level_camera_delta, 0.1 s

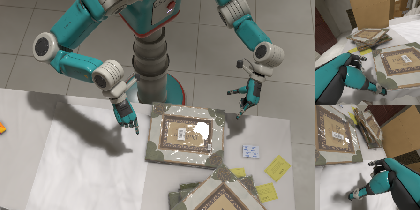R -76 762 279, 1 100 -1, 47 -1 -88, 47, tips 10 -8 81, 10 69 82, 4 29 49, -7 26 44, -14 26 40. L 215 758 325, -62 77 -16, -23 1 97, 47, tips 10 8 81, 10 -69 82, 4 -29 50, -7 -26 44, -14 -25 40. Camera 849, 0 92 39, 100 0 0

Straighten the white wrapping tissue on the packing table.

R500521501500500500501t500500500i500500500m500500500r501500500l500499501 L500522500500500500501t500500500i500500500m500500500r500500500l500500500
